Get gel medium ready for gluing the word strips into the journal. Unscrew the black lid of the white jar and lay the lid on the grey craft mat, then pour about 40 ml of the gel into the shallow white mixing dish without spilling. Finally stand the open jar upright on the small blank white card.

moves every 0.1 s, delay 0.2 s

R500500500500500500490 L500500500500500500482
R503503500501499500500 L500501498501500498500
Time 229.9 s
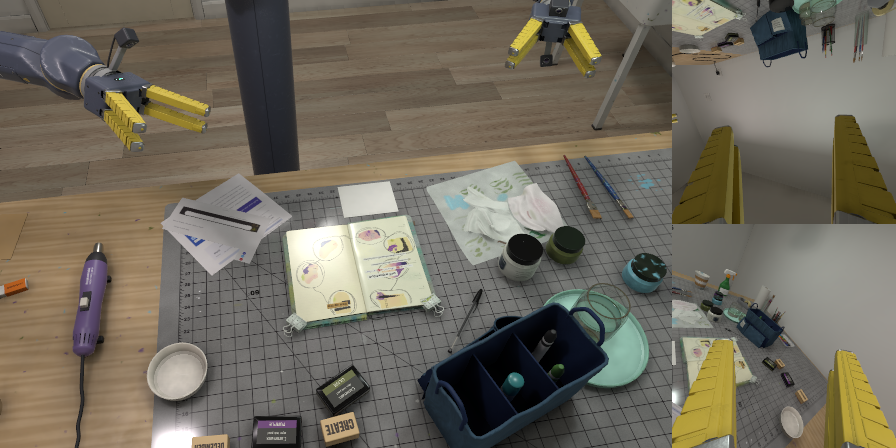C551 R440638405583507445453457423110e310630468 L600646459476507403597496475110e601650601

R509508500502498500500 L499504496502501494500
R517516500503497500500 L498507492503502489500
R525524500505495500500 L498510489504503484500
R533532500507493500500 L497513484506504479500
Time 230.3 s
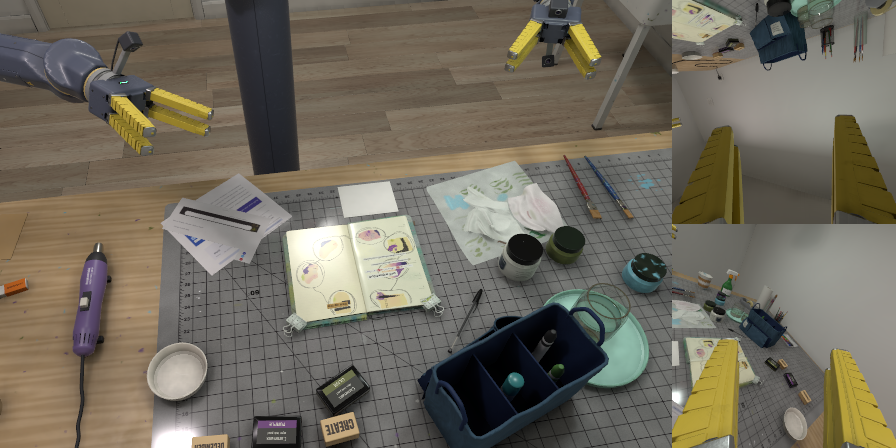C551 R443640405584508447454458422100e311631467 L599647458475510404596490474109e602648600

R540539500508492500500 L496517480508505474500e524466477
R543542500509492500500 L496520478509507470500e520474471
R544543501509491500500 L497522477510508467500e513490467
R544543501510491501500 L497522476510510466500
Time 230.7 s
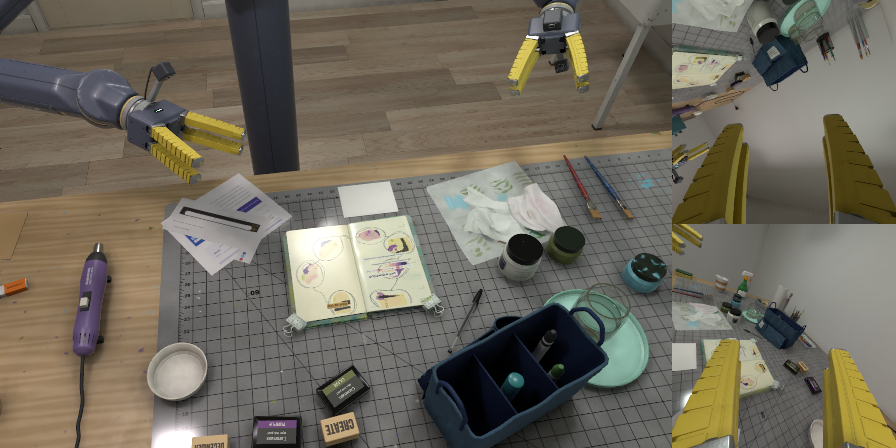C551 R458655405589512456462466414100e321640459 L598653450475527407586463466092e610638593

R544544500510491501500 L496523475511512466500
R545544500510491502500 L496523475512514467500
R545544501510491502500 L496522475512516468500
R544544500510492502500 L496522474513519470500
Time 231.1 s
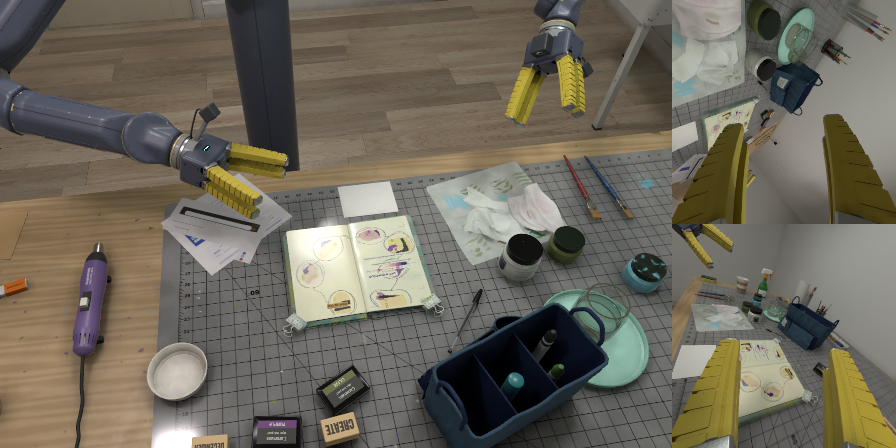C551 R474670405593516468472477407100e337649448 L596661441479548415558436450092e614638578

R543543500510492503500 L495523474514520471500
R540539500509493503500 L495523474514522472500
R534533500508494503500 L495523475514523474500
R525526501506495502500 L495522475515525476500
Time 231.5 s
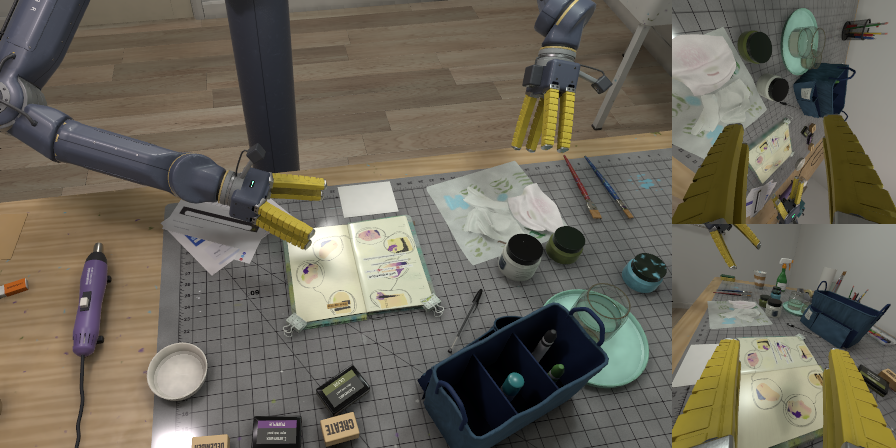C551 R496691405596522484486492401100e356653437 L594672429486573433504433426092e613641556

R517517500504497502500 L495522475515526477500
R509510500 L495522475516527479500
R504503500501499501500 L495522475516528481500
L495521475516527484500
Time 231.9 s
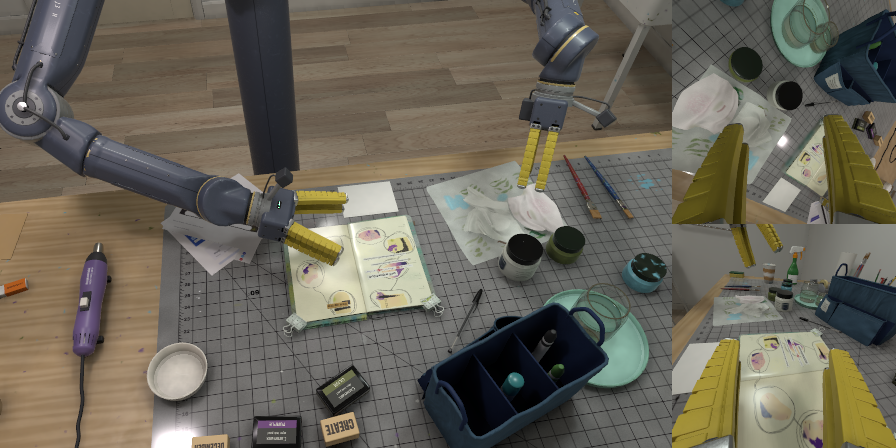C551 R505701405596525492492500400100e370654431 L593682418493588454455456422092e609641533

L495519478515525486500
L496516482513522488500
L497513485511518490500
L498510489508513493500
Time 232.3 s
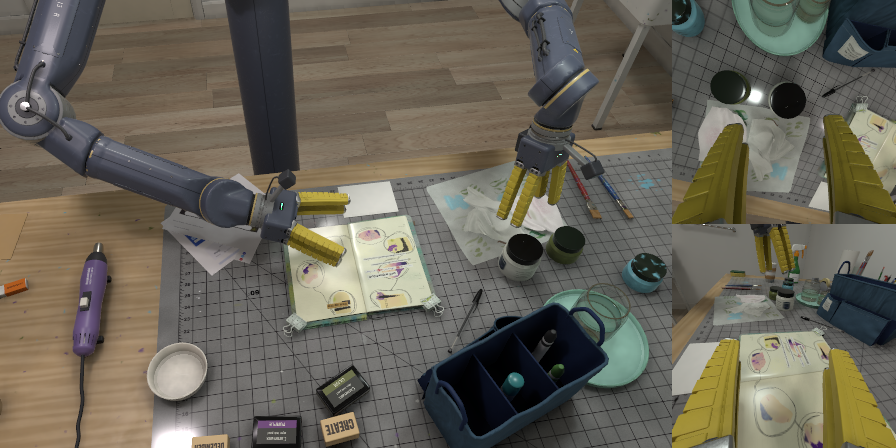C551 R506701406596526493493500400100e372653430 L591690409499597474424483438092e600639510

L498507492506509495500
L500504496503505497500
L500502498501502499500
hold
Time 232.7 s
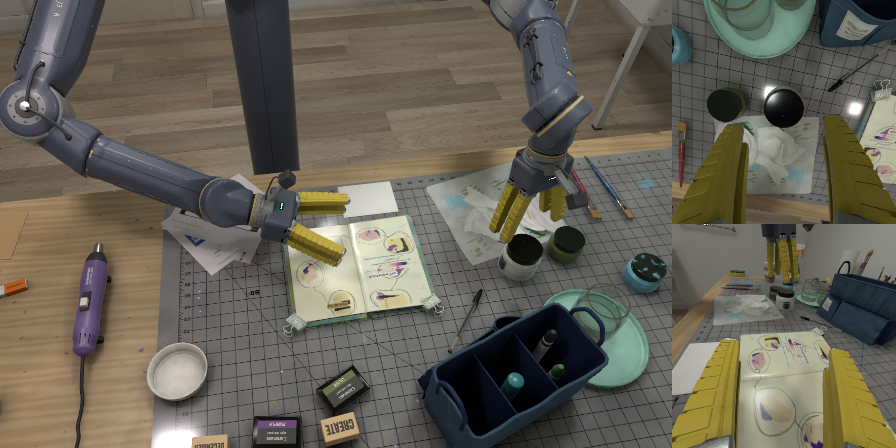C551 R506701406596526493493500400100e372653430 L590694404506599487410499456092e593637498

hold
hold
L502505497502500501492
L504510494505500502500
L504515491507500503500
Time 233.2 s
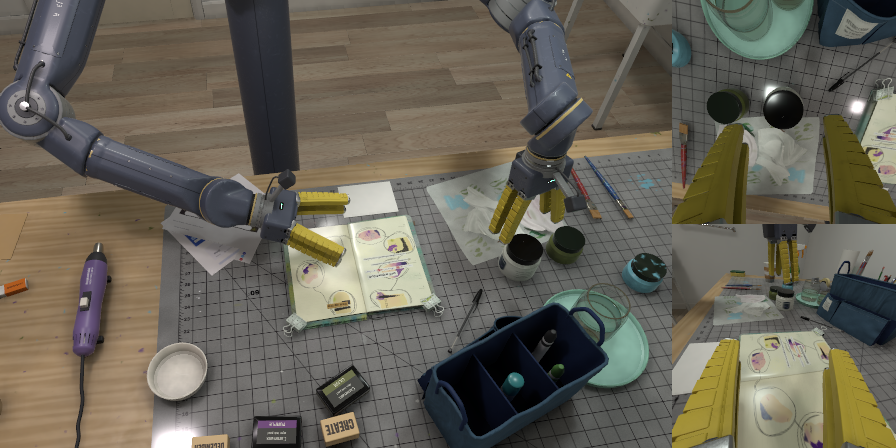C551 R506701406596526493493500400100e372653430 L590694404506599487410500456092e592637497

L505518491508500504500
L505518493506500503500
L503516496503500501500
L502513498501500500500
